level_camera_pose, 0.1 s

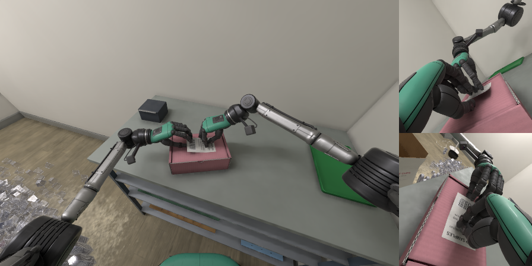R 31 441 388, -18 98 -1, -98 -18 -1, 0, tips 14 49 117, 24 49 125, 3 47 123, -13 51 122, -27 53 109. L -49 427 382, 81 59 8, -58 81 -6, 20, tips 15 -28 124, 21 -63 125, 4 -63 125, -12 -64 121, -27 -66 109. Base. Head 0 40. Camera 533, 0 70 71, 100 0 0
R508610347482598499402482499000t500500500i500500500m500500500r500500500l500500500 L488607346581559508442581494020t500500500i500500500m500500500r500500500l500500500 B500500500 E500500

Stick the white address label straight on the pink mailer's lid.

R508612347483599499401483499000t497491503i502504501m499504503l500501500 L485607345581558508442581494019t499498500m501500500 E501500
